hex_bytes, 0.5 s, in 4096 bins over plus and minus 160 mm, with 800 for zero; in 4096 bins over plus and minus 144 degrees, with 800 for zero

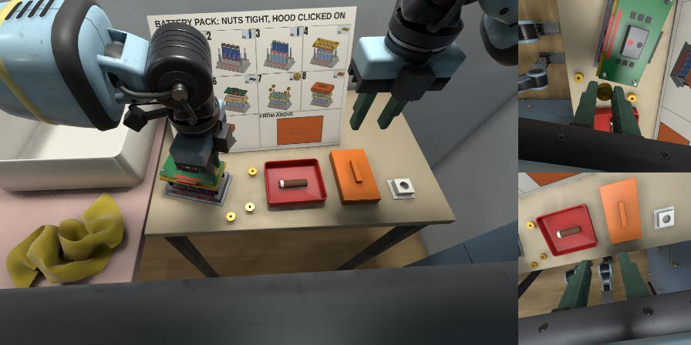R 176 278 274, -1 100 1, 100 1 6, 35. L -88 374 246, 0 100 1, 19 -1 98, 19. Base. Head -3 58. Camera 1299, 0 84 54, 100 0 0

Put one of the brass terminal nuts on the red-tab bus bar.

800800800800800800ADF8497F889D800800800E69800800800800800
